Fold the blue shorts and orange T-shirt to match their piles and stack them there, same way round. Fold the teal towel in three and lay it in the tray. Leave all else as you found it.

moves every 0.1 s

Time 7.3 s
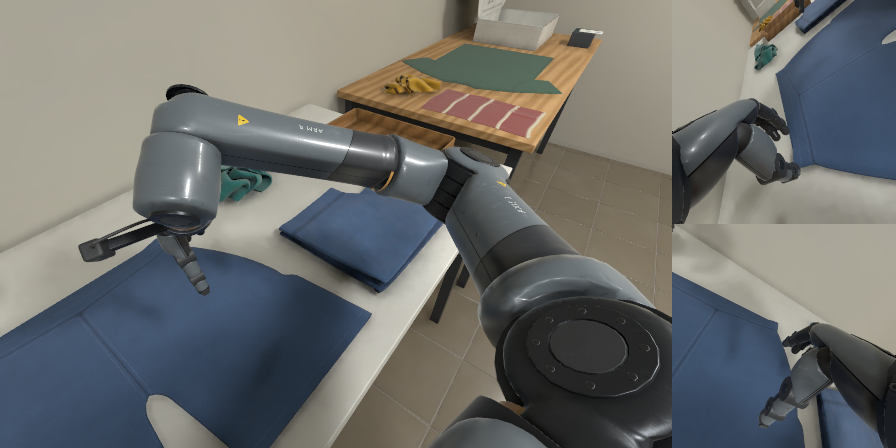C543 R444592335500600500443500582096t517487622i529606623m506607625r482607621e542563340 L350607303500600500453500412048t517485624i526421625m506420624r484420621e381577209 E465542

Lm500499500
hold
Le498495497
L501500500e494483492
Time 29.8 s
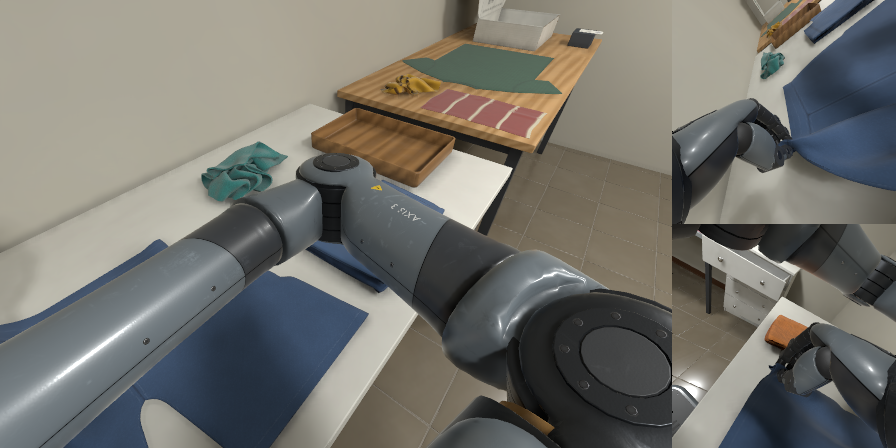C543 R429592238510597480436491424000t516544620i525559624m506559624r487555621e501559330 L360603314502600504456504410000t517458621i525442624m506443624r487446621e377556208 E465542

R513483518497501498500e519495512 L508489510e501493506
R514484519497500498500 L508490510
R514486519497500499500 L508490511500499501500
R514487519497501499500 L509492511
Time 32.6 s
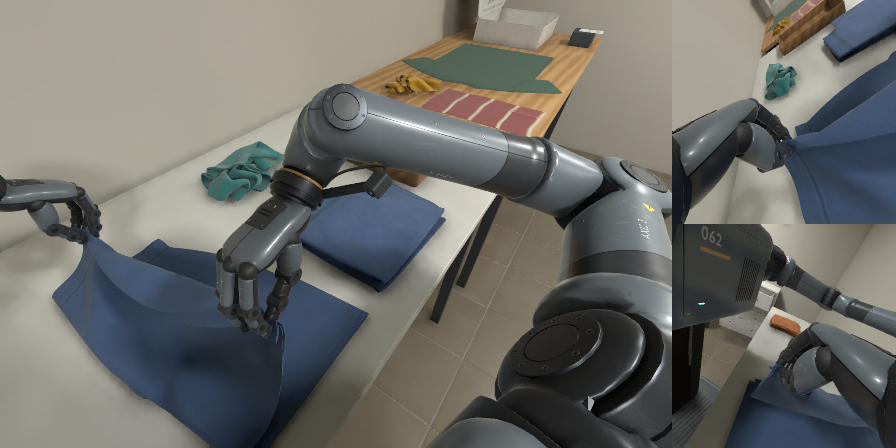C543 R481582304498593463431472433000t516545620i525559624m506560624r487555621e582560326 L391597354501600502462502407000t517458621i525442624m506443624r487446621e386555242 E465542

R516514518501500503500e517495488 L508508511500499500500
R516515517500501503500e515494488 L508510511
R515515516500501503500e513497489 L508510510
R514516515501501503500e511498490 L507510509
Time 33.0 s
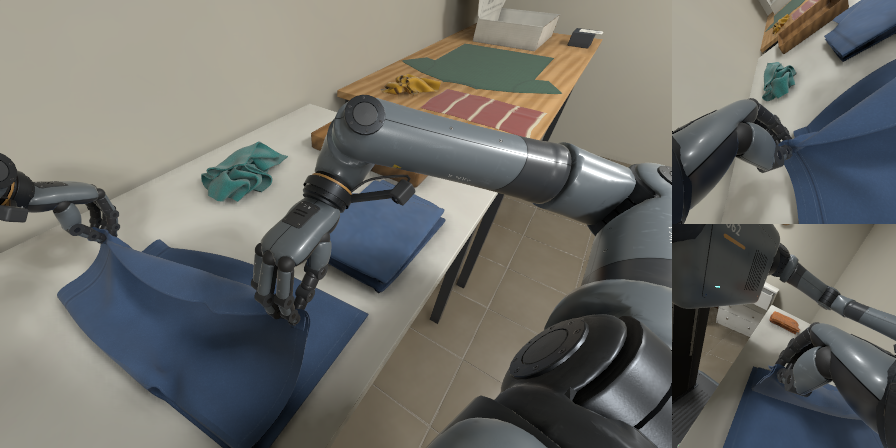C543 R488589311493593463432468434000t516545620i525559624m506560624r487555621e589559321 L395601358501600501463502407000t517458621i525442624m506443624r487446621e389557247 E465542

R513517514501500503500e511499491 L507510509500499500500
R513517513501500503500 L505511508
R512517512501501503500 L506510507
R512518511501501504500 L506511507
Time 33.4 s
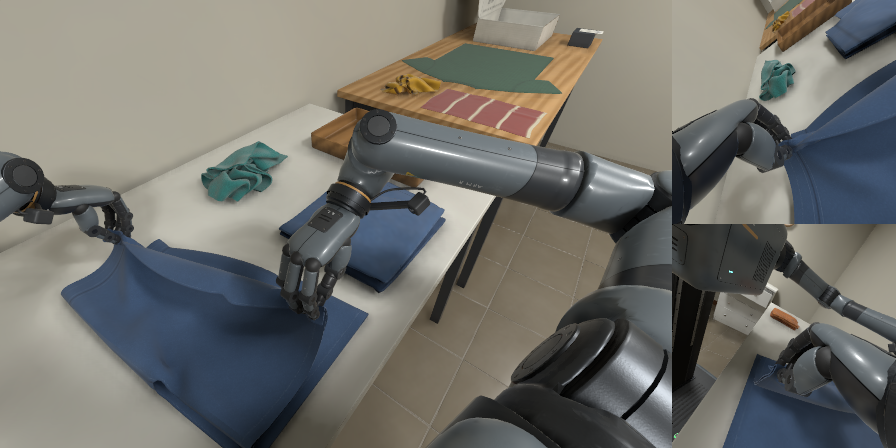C543 R494596317488593464433466434000t516545620i525559624m506560624r487555621e593558317 L398606362501600501464501407000t517458621i525442624m506443624r487446621e392559250 E465542

R511519510502501504500 L505512506500499500500
R510520509502500504500 L504513505
R509520508501500504500 L503513505
R507520506501501504500e503504495 L502513504500499501500
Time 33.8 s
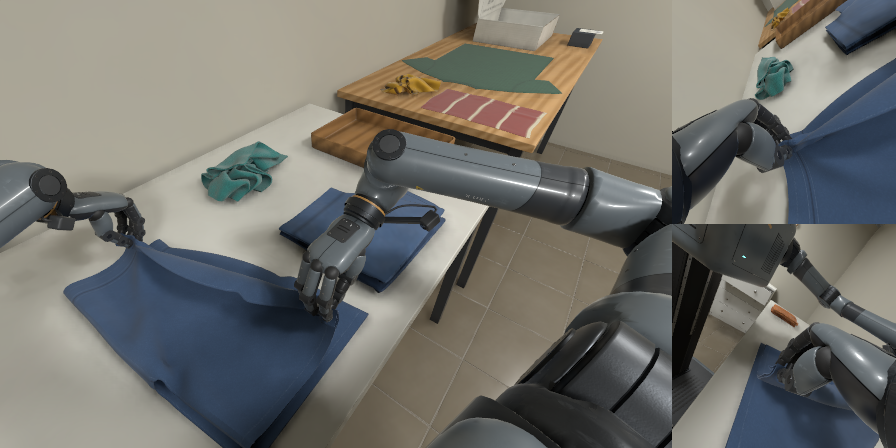C543 R498604321482592466435463434000t516545620i525559624m506560624r487555621e596561314 L400611364501600501464501407000t517458621i525442624m506443624r487446621e394561253 E465542

R506520504502501504500 L503512503
R505520502502500504500 L502512502
R505520502501500504500 L501512502499499500500
R504520501501501504500 L501512502
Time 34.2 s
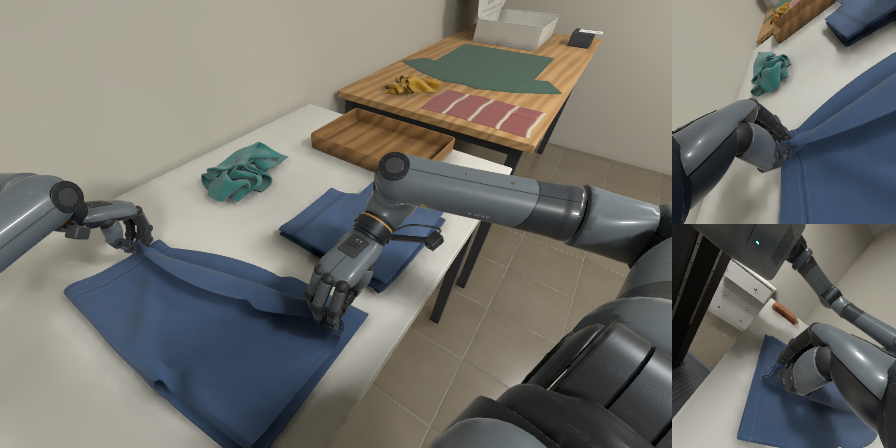C543 R500614323475591468437460434000t516545620i525559624m506560624r487555621e598565311 L401617366500600500466500406000t517458621i525442624m506443624r487446621e396563254 E465542

R503519501502501503500 L501512501
R502511500 L500507500
hold
R500500499500500500500
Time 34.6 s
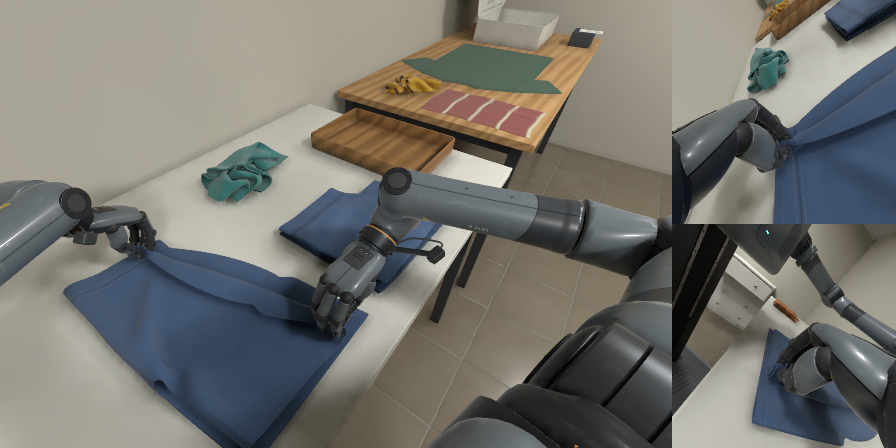C543 R501620323472591470438459433000t516545620i525559624m506560624r487555621e598567310 L401620366500600500466500406000t517458621i525442624m506443624r487446621e397565255 E465542

hold
R500499500
Rt505521489i499483493 Lt504476488i499517493m500507497
R499498498t504520491i499484494m500491497 Lt503480492i499514495m500506498
R498497496t504516493i499486495m500493497 L500499499t503482493i499513495m500505498
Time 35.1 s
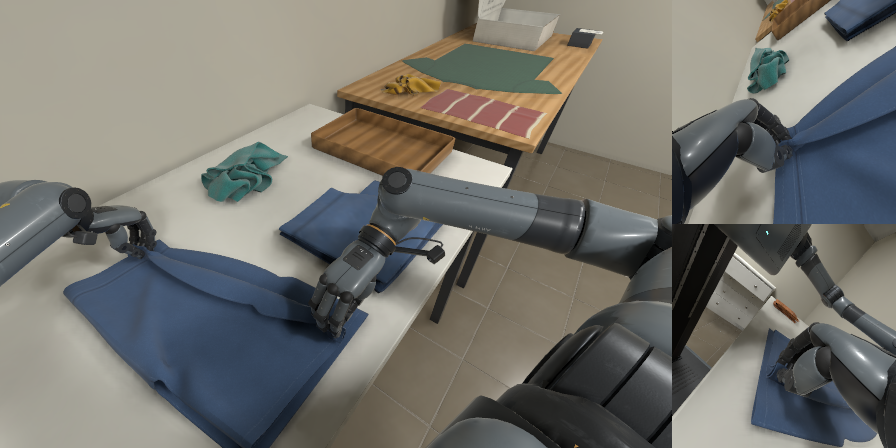C543 R501619323472591470438459433000t516545620i525559624m506560624r487555621e598567310 L401620366500600500466500406000t517458622i525441624m506443624r487446621e397565255 E465542

R499497495t503511496i499489497m500494498r500499500 Lt502489496i499509497m500503499r500499500
R499498496t503509497i499491497m500495498 L501499500t500502500i500502499m500499500r499494500
R499498498t502503499i500494498m500497499r500501500 Lt500509501i500498500m500497500r499493500
R500498499501500499500t501494502i500500499m500501500r499506500 Lt500510501i500497500m500496500r499494500
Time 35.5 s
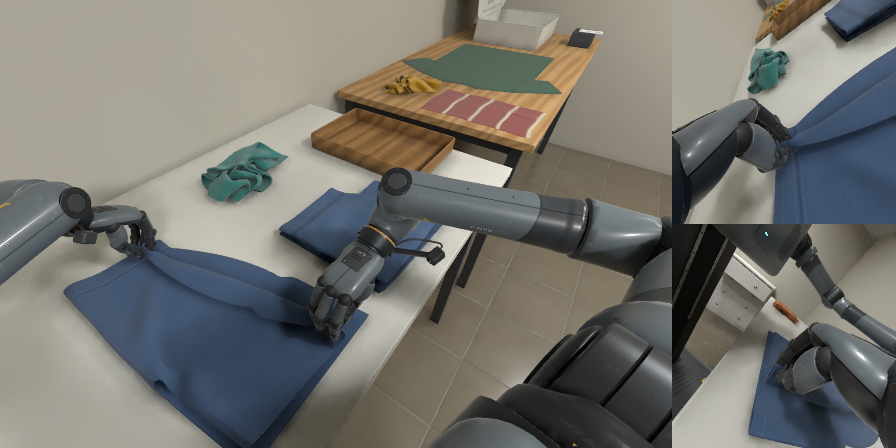C543 R500618322472591470438459433000t516543621i525558624m506559624r487555621e599566309 L401620366500600500466500406004t517461622i525441624m506441624r486441621e397565255 E465542

R500498500t501487502i501505500m500504500r499508500 Lt500512501i501494500m500494500r499494500
R500498500501500499500t501489502i500504500m500503500 Lt500506501i500496501m500496501r500496500
R500498500502500499500t500488501i501508501m500506500r499507500 L501500501t500505500i500495500m500495500r500495500
R500499500502500498500t500495500i500503500m500503500r500503500 Lr500496500
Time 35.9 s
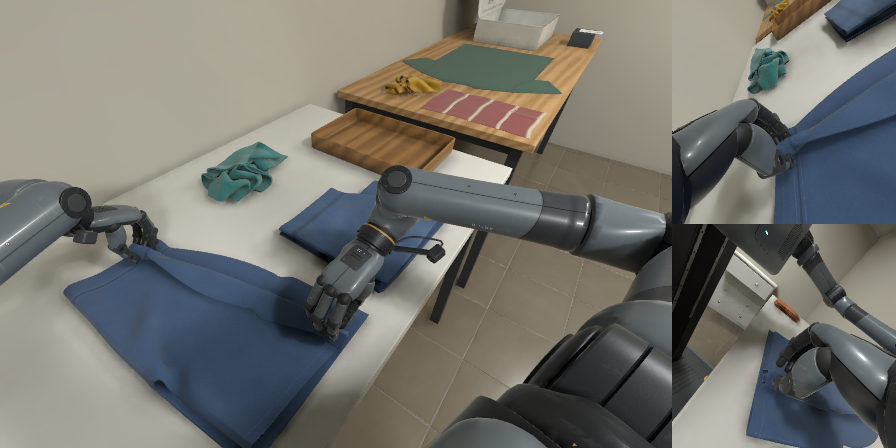C543 R500618322474592472437461433014t517532623i525562624m506563624r486563621e599565310 L401620366500600500466500406019t517471624i525436625m506436625r486436621e397565255 E465542

R500499500t500493500i501506500m500506500r499506500 L501500501t500504500i500495500m500495500r500495500
R500499500501500499500t500498500i500503500m500503500r500503500 L501499501i500497500m500497500
R501499501502500499500t500494500i501507500m500507500r499507500 L502499502t500506500i500495500m500495500r500495500
R501499501502500498500t500497500i500503500m500503500r500503500e500492502 L501500502t500503500i500497500m500497500r500497500
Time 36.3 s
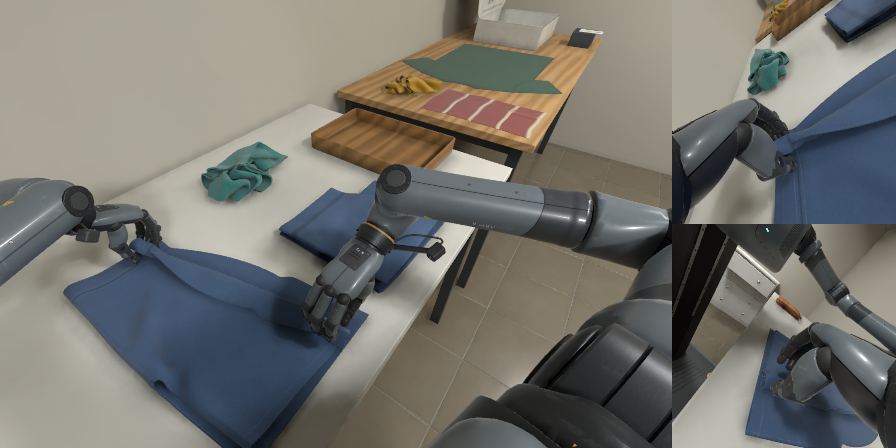C543 R500617322476594474436465432028t517525623i526569624m506569624r485569621e599563310 L402620367500600500466500406030t517476623i526430625m506430624r485430621e398565256 E465542

R501498501502500498500t500493500i501506500m500506500r499506500 L501500502t500506500i501494500m500494500r499494500
R501498502t500497500i500503500m500502500r500503500 L502500502t500503500i500497500m500497500r500497500
R502499502502500499500t500493500i501507500m500507500r499507500 L503500502t500506500i501494500m500494500r499494500
R502500502t500497500i500503500m500503500r500503500 L503500503t500503500i500497500m500497500r500498500
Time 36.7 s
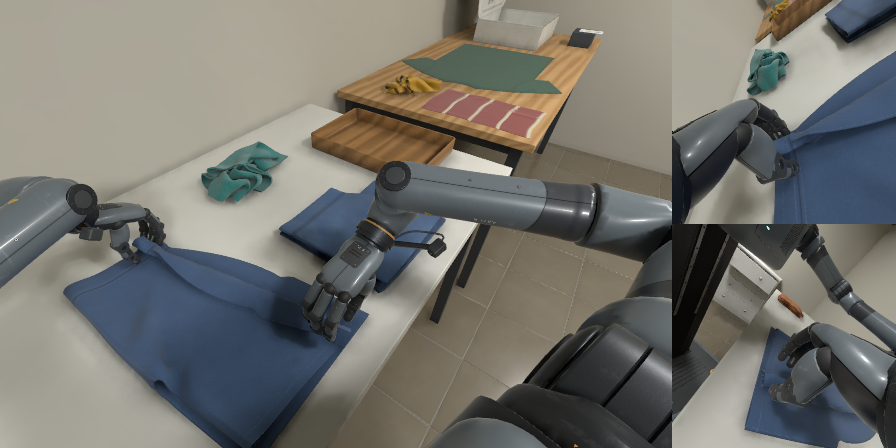C543 R501617323478595477435468431040t517519623i526575624m506575624r485576621e599560310 L403620368500600500466500406041t517481623i526425625m506424624r485424621e399565257 E465542

R502499502501500498500t500493500i501506500m500507500r499506500 L502499503t500507500i501494500m500494500r499494500
R503499503502500498500t500497500i500502500m500502500r500502500 L502499503t500503500i500498500m500498500r500497500
R503499504t500493500i501506500m500506500r499506500 L502500503t500507500i501494500m500494500r499493500
R503500504502500499500t500497500i500503500m500502500r500503500 L503500503t500503500i500497500m500498500r500498500
